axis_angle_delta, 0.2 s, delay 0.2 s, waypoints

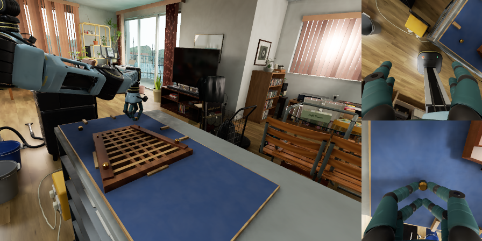R 633 -228 39, 0 0 -100, -96 28 0, 12, tips 19 -11 130, 19 16 131, -19 7 128, -19 -5 128. L 385 144 263, 0 0 -100, 0 -100 0, 112, tips 19 66 131, 19 -66 131, -19 -66 131, -19 66 131. Base. Camera -172 -666 372, 91 21 -35, 25 -97 8

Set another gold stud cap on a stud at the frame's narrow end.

right position: -0.9 -0.6 2.8; rotation: 0.05 -0.32 -0.95 0.6; gripper: 0.0; thumb: 0.0 0.8 -0.3; index: 0.0 -1.4 -0.6; middle: 0.0 -0.6 -0.3; ring: 0.0 0.5 -0.2
left position: 0.0 0.0 0.0; rotation: 0.12 -0.99 0.03 0.1
base: 0.0 0.0 0.0
